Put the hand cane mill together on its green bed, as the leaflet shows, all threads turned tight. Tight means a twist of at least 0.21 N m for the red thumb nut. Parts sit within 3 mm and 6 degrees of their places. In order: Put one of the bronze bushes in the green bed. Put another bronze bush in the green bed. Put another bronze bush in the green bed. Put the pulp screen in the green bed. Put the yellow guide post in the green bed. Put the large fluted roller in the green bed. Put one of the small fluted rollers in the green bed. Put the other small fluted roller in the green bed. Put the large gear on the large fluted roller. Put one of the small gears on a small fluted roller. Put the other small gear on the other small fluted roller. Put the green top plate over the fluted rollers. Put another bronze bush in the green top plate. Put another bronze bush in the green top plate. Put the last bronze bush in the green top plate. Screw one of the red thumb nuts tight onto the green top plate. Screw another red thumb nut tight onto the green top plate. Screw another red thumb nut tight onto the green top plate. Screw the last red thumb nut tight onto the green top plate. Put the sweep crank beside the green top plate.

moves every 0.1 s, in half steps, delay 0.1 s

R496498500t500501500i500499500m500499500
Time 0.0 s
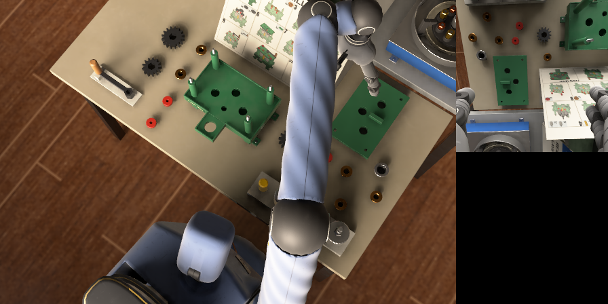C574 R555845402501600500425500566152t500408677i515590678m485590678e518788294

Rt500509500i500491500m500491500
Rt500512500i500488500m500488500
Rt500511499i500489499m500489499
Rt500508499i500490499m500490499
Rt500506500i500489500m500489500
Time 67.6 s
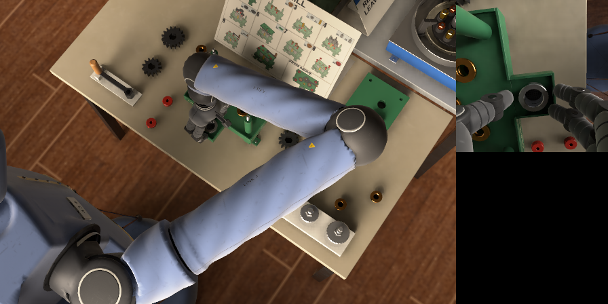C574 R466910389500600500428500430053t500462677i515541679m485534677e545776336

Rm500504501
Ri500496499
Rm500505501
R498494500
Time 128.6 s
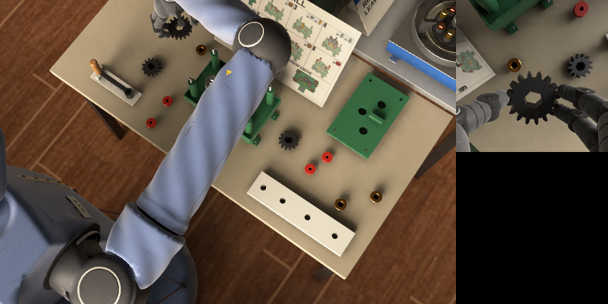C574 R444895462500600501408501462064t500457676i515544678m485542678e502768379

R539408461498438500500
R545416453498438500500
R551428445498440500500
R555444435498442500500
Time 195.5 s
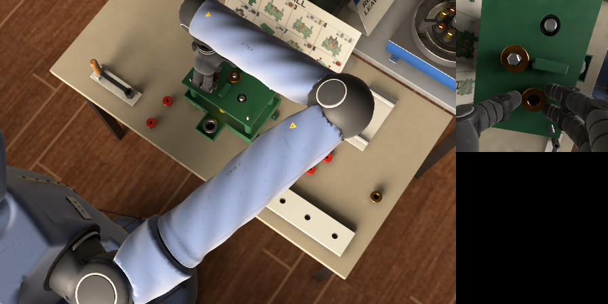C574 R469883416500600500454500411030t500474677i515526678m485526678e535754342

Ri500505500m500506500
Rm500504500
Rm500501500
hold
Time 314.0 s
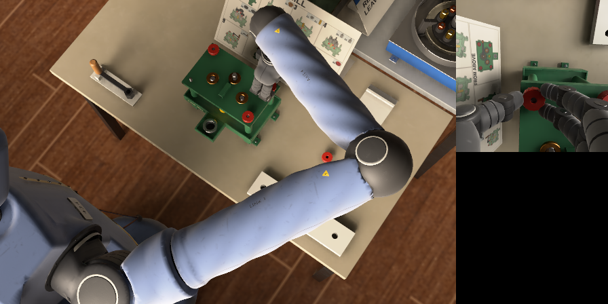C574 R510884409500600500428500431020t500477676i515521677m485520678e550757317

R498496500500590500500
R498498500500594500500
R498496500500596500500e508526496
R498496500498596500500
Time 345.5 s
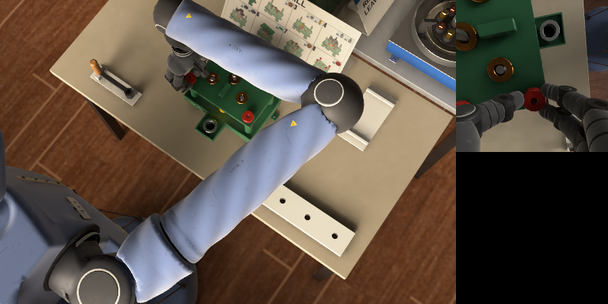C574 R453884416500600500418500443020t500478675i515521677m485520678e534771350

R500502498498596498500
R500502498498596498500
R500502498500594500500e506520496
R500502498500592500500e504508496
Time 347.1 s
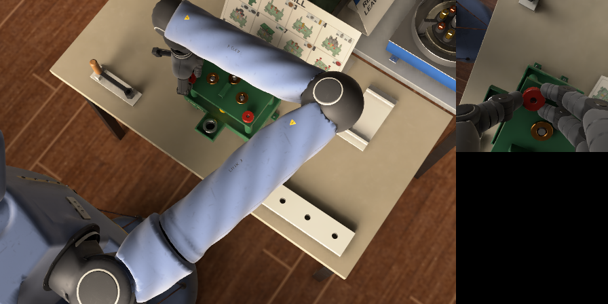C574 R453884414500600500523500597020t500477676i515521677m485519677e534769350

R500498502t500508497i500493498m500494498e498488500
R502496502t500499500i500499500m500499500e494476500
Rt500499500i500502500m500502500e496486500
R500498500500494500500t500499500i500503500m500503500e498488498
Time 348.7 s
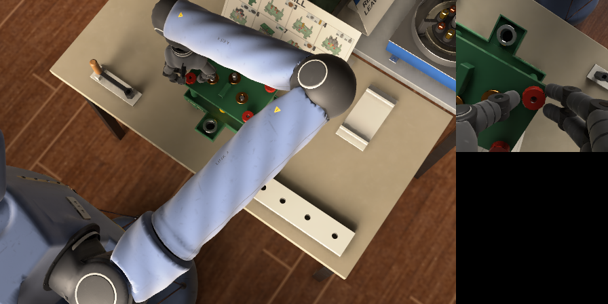C574 R453884415500600500400500499033t500472677i515527678m485527678e528752351

R496496500502402500500e488478502
R494498500502402500500
R496498500500404500500
R496496500500404500500e488476502
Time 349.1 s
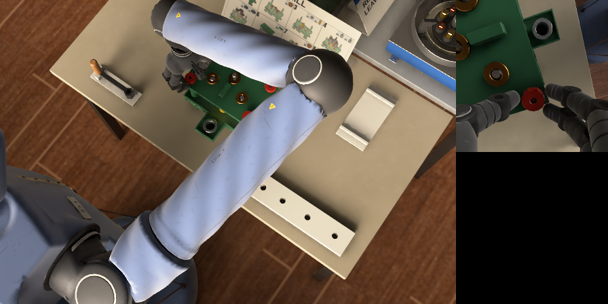C574 R453884415500600500420500439033t500472677i515527678m485527678e525748352

R498498500502402500500
R496498498502402500500e486476502
R496498498500402500500
R496496498500402500500e486476502
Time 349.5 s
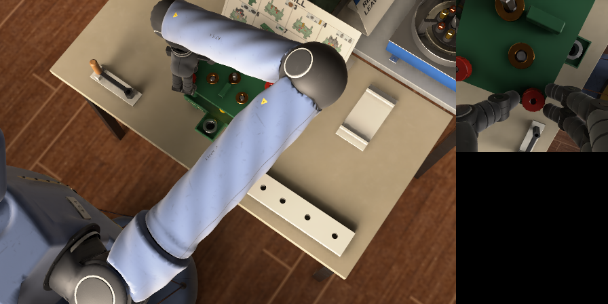C574 R453884415500600500491500400033t500472677i515527678m485527678e521741353

R496498498500402500500
R496498500502402500500e484474502
R496498498502402502500
R498496498500402500500e484474500
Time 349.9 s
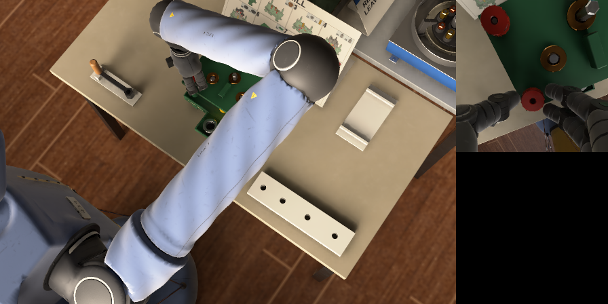C574 R453884415500600500553500415033t500472677i515527678m485527678e518736353

R498498498500404500500
R496498498500404500500e480474504
R498498498500402500500
R498498498502402500500e478474502
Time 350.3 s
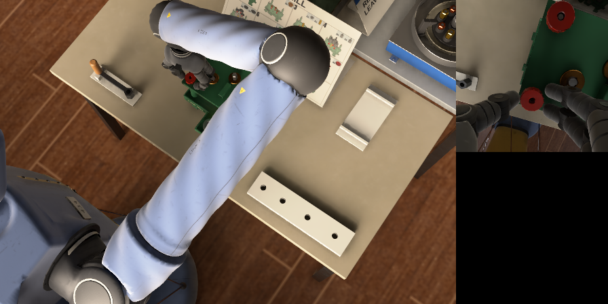C574 R453884415500600500598500481033t500472677i515527678m485527678e512729354

R500498500502402502500
R498496500500402502500
R498496498500402500500e472474506
R498496500502410500500
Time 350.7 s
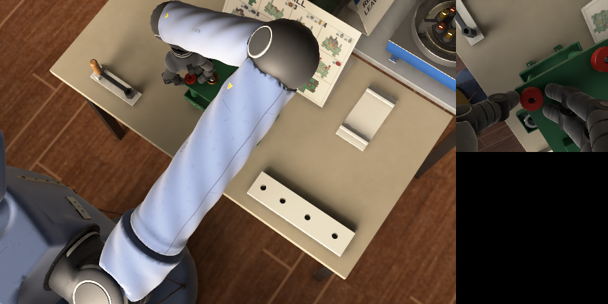C574 R453884415500600500590500544033t500472677i515527678m485527678e508725354

R498498500500444500500
R498498500500480500500
hold
R498498498
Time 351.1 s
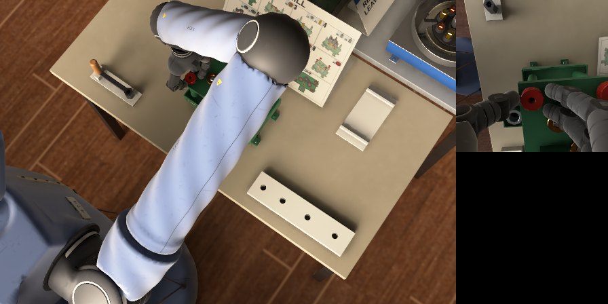C574 R453884415500600500569500572033t500472677i515527678m485527678e504721355

hold
hold
R496498500t500505500i500496500m500496500
R494498500
Rt500505500i500496500
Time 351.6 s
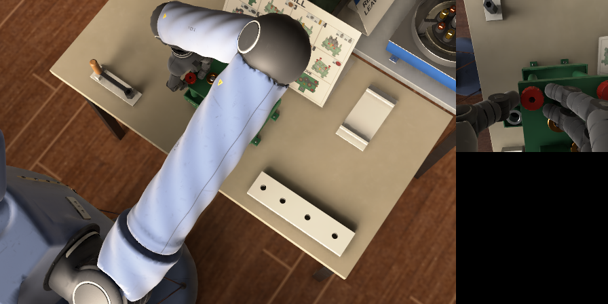C574 R453884415500600500570500572029t500474677i515525678m485525678e504721355

R498498500500506500500t500499500i500496501m500496501
R498498500500540500500i500496501m500496501
R496498500500576498500t500504499i500499500m500499500e520524500
R496498500498594498500t500512496i500495497m500495497
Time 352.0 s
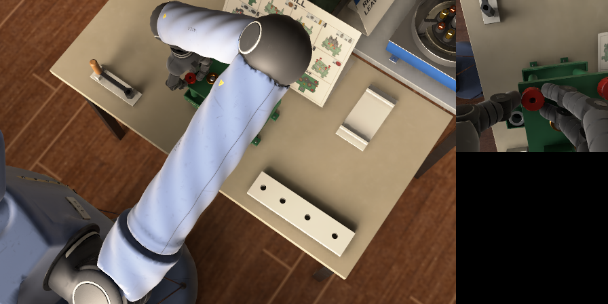C574 R453884415500600500583500556025t500474677i515521679m485521679e507723354

R496498500498596500500t500517494i500490496m500491496e526530500
R498498500500596500500t500517494i500489496m500489496
R498498500500596498500t500517494i500488496m500488496
R498498500500598498500e522530498
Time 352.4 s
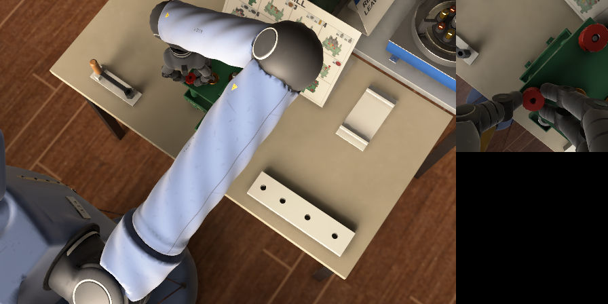C574 R453884415500600500599500488020t500477676i515520677m485520677e513730354

R498498500500598500500m500489496
R498498500498596500500i500489496
R498498500498596500500e520530498
R498498500498596498500
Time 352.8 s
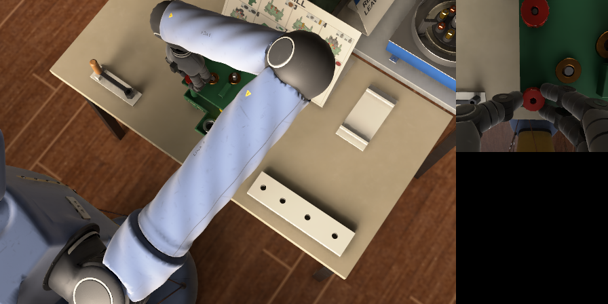C574 R453884415499600500566500425020t500477676i515520677m485520677e517735353

R498498500500596498500
R498498500500596498500t500515495i500490497m500490497e520530498
R498498500500596500500
R498498500498598500500e518530498
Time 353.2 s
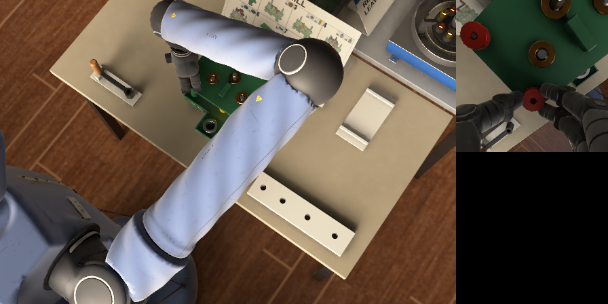C574 R453884415500600500508500400020t500477676i515520677m485520677e520740352

R498498500498598500500
R496498500498596500500t500514495i500490497m500490497
R496498498500596500500m500491497e514528498
R496498500500596498500t500513495i500491497
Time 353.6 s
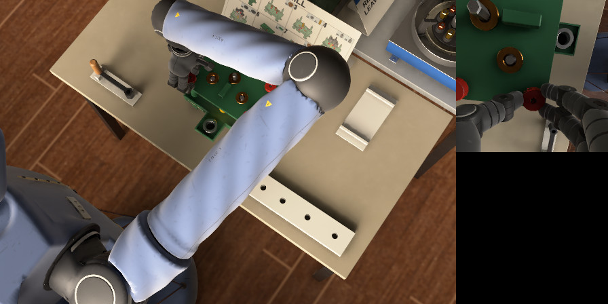C574 R453884416499600500440500420020t500478676i515521678m485520678e524746352

R496498500498596498500
R496498500498596500500e516530496
R496498500500596500500
R496498500500596500500e514526496
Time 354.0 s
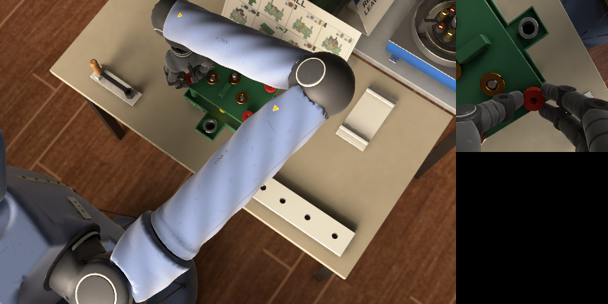C574 R453884415500600500401500489020t500478676i515521678m485521678e528753351

R496498500500596500500
R496498500500598500500
R496498502500598500500e512526496
R496498502500596500500
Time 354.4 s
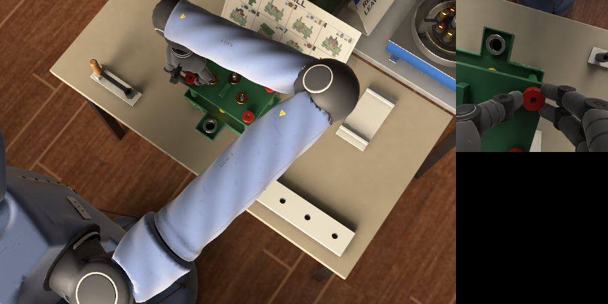C574 R453884415500600500414500550021t500477676i515521678m485520678e530757351

R496498502498596500500
R498498502498596500500e508524498
R498498502500596498500
R496498502500594498500
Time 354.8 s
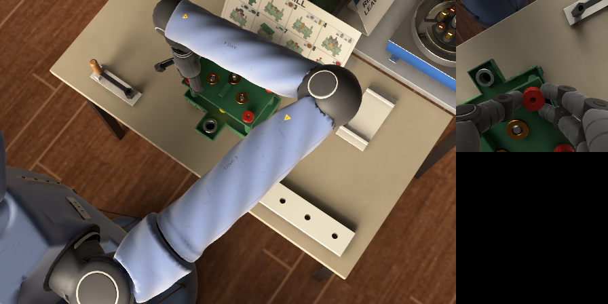C574 R453884415500600500477500597021t500477676i515521678m485520677e532763350

R498498502500564500500
R498498502500526500500e504506498
hold
hold
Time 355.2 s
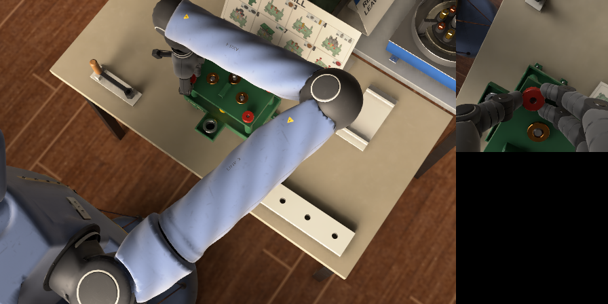C574 R453884415500600500515500599020t500477676i515520678m485520677e533765350

R498496502t500513496i500492498m500493498e498488498
R498496502502494500500t500505498i500497499m500497499e492468498
R498496502502466500500t500499500i500501500m500501500e486456500
R500496502500434500500t500498500i500502500m500502500
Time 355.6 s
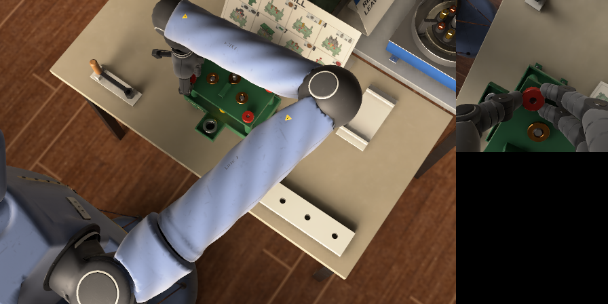C574 R453884415500600500514500599021t500476677i515520678m485520677e531762350

R500496502500418500500t500498500i500503500m500503500e492476500
R498496502502412500500t500497500i500504500m500504500
R498496500502406500500e490476500
R496498500502406500500m500503500
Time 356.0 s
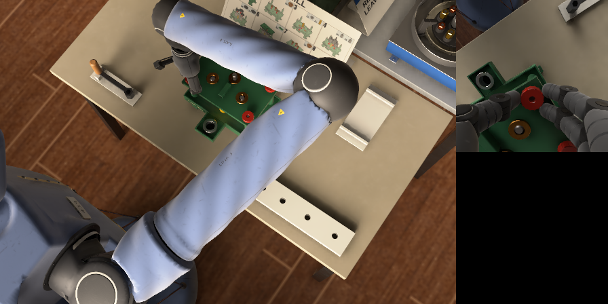C574 R453884415500600500452500588029t500472677i515525678m485523678e528754351

R496498500500412500500i500502500m500503500
R498496500500414500500e500500500
R496496502502410500500
R496498502502406500500
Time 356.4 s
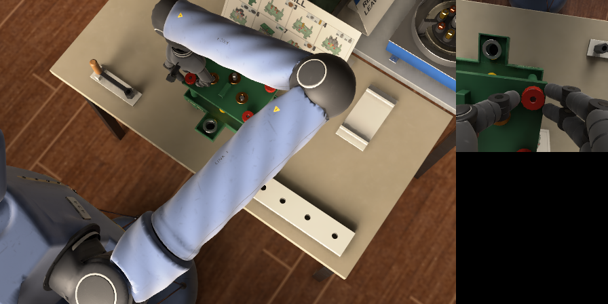C574 R453884415500600500411500546032t500472677i515527678m485526678e527752351

R496498500500404500500e488480504
R496498500500402500500
R494498500502402500500e484474504
R496498500502404500500
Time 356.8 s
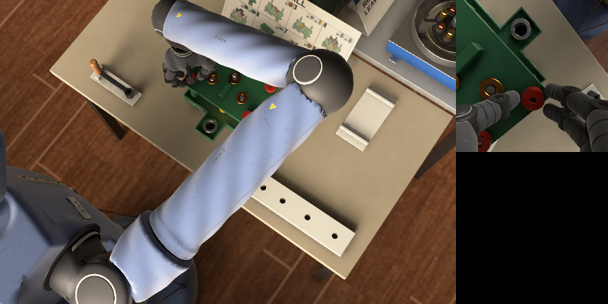C574 R453884416500600500403499475033t500472677i515527678m485527678e525748352

R496496500500404500500
R498496500500404500500e486476502
R496498498502404500500
R496498498502404500500e484474502
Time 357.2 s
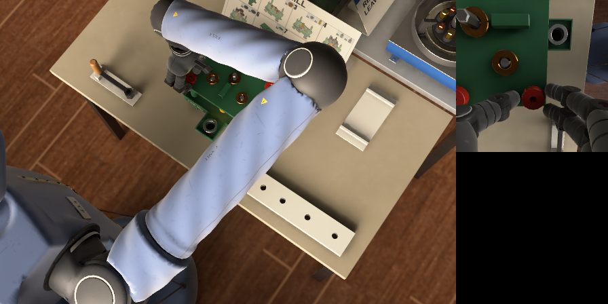C574 R453884416500600500444499417033t500472677i515527678m485527678e521742352

R496498498502404500500
R496496500500404500500
R496498498500404500500e480476504
R496496500502404500500
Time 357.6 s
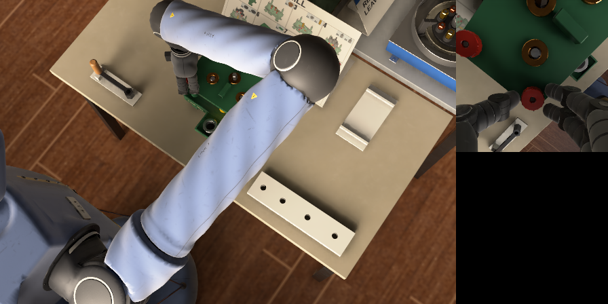C574 R453884415500600500522500402033t500472677i515527678m485527678e516734353

R498498498502404500500e480474502
R498496498500404500500
R496498496500404500500
R498498498500402500500e480476504
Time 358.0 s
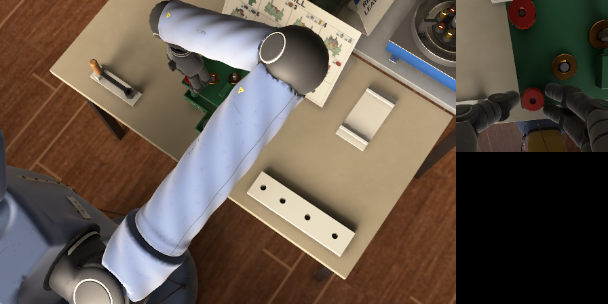C574 R453884415500600500581500442033t500472677i515527678m485527678e511728354

R498498498500402500500
R498498500500404500500e478476504
R498498498502404502500e476476502
R498496498502404502500
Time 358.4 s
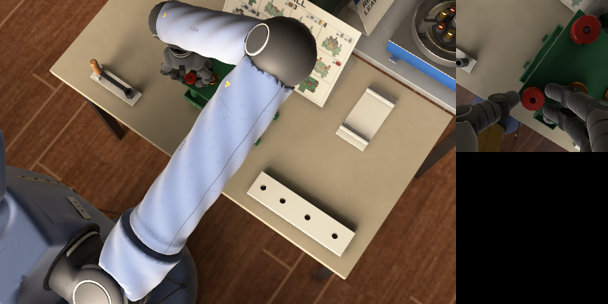C574 R453884415500600500599500511033t500472677i515527678m485527678e505722355

R498496498500404500500
R498498500500410500500
R498498502500444500500e484488504
hold
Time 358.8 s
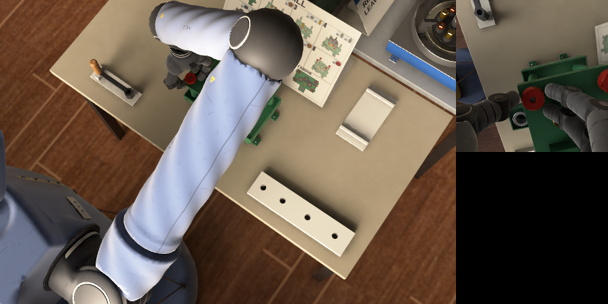C574 R453884415500600500571500570033t500472677i515527678m485527678e500717356

R498498500500498500500
hold
hold
Rt500504500i500496500m500497501
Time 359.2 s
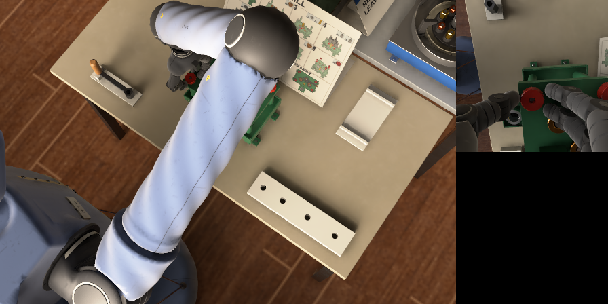C574 R453884415500600500569500573033t500472677i515527678m485527678e500717356

R496496500t500505500i500495500m500496501
Rt500505500i500495500m500495500
Rt500499500i500495500m500494500
Rt500505498i500498499m500497499
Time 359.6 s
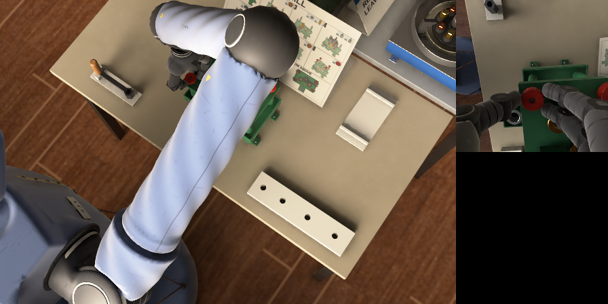C574 R453884415500600500569500573026t500474677i515523678m485523678e500717356

Rt500511496i500494498m500494498
Rt500518493i500490496m500490496
Rt500518493i500489496m500490496
R498496500t500518493i500488496m500489496
hold
R498496500500506500500
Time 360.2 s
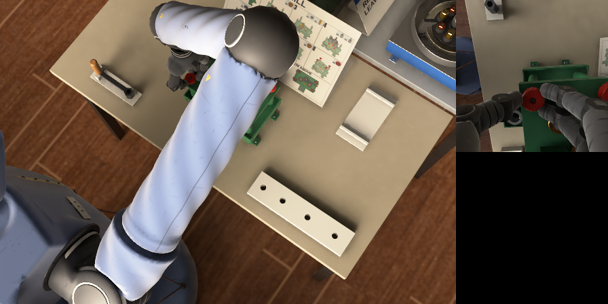C574 R453884415500600500569500573021t500477676i515520677m485520677e500717356

R498496500500540500500
R498496500500576498500t500517494
R498496500500594498500e528526498
R498496500500600500500
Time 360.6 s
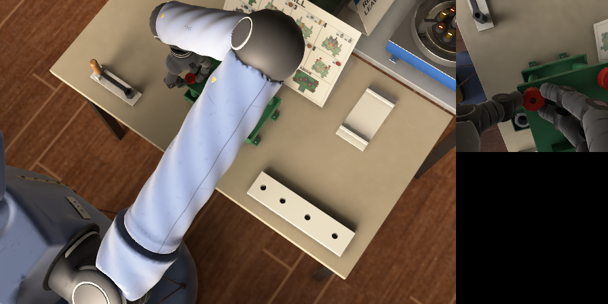C574 R453884415500600500591500542021t500477676i515520677m485520677e504721355

R498496500500600500500e530530497
R496496500498598500500
R496496500498598498500
R498496500498598498500e524530498
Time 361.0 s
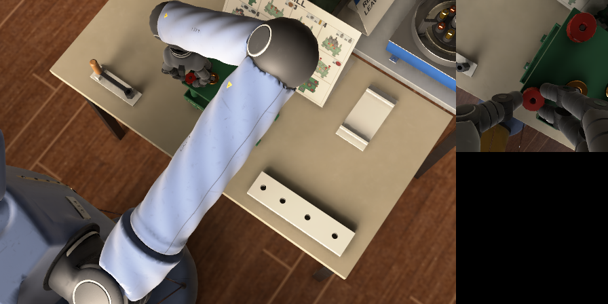C574 R453884415500600500595500469021t500477676i515520677m485520677e510727354

R498496500500596500500
R496496500500596500500t500516494i500490496m500490496e524528494
R498496500500596500500
R496496500498596498500
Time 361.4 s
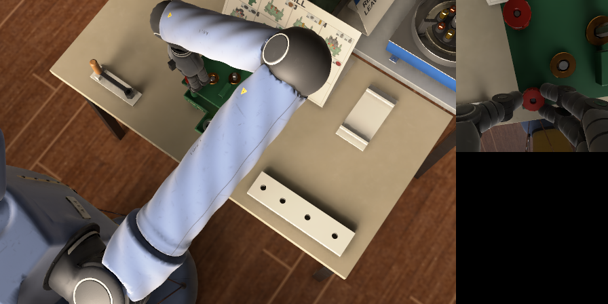C574 R453884415500600500558500419021t500477676i515520677m485520677e514732353

R496496500498596498500e520530500
R496496500498596500500
R496496500500596500500e522528496
R496496500500596500500
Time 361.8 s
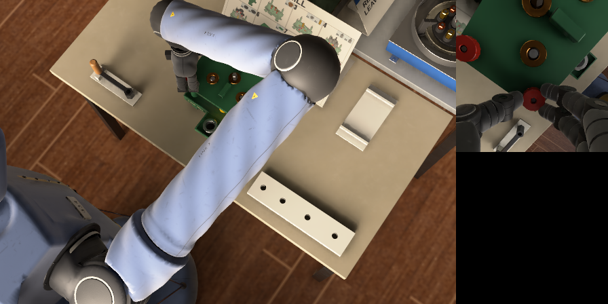C574 R453884416500600500481500402021t500477676i515521677m485520677e520739353

R496496500500596500500
R496496500498596500500e516528496
R496496500498596500500
R496496500498596500500
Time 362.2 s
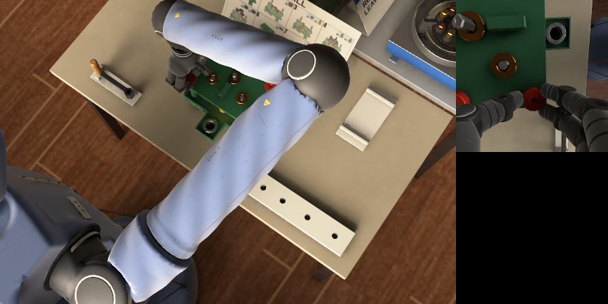C574 R453884415500600500421500439021t500477676i515521677m485520677e524745352

R496496500500596500500e514528498
R496496502500598498500
R496496502500598500500
R496496502500596500500e514526496
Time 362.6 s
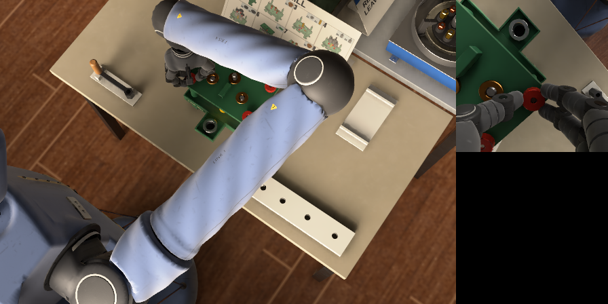C574 R453884415500600500400500499021t500477676i515521677m485520677e526749351

R496496502498596500500i500488496m500489496
R496496502498596500500
R496496502500596500500e512524496
R496496502500596500500
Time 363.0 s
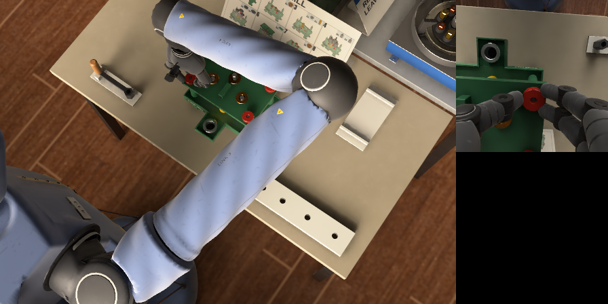C574 R453884415500600500430500572021t500477676i515520677m485520677e529756351

R498496502500596498500
R498496502500596498500e512524496
R498496502500592500500
R498496502500562500500
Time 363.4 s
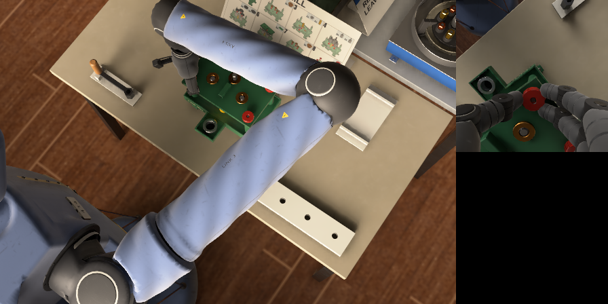C574 R453884415500600500486500599021t500477676i515520677m485520677e531760351

hold
hold
hold
R500494502t500509497i500494498m500494498
R500494502502492500500t500501500i500499500m500499500
